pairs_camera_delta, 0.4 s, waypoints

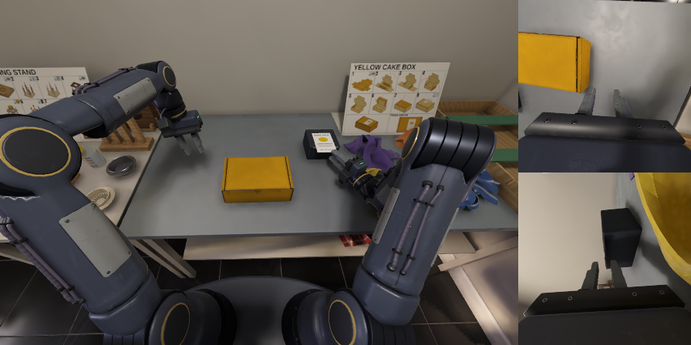R 281 -63 724, -44 -67 60, 1 66 75, 22. L -208 -73 622, 18 69 70, -98 15 10, 33. Base. Head 0 50. Camera 592, 0 -64 -77

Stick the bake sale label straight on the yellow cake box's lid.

R: position x=-1 y=-16 z=+15 rotation rx=-0.1 ry=+0.0 rz=+0.0 | L: position x=+0 y=+0 z=+0 | base forward=+0 left=+0 turn_left=+0.0
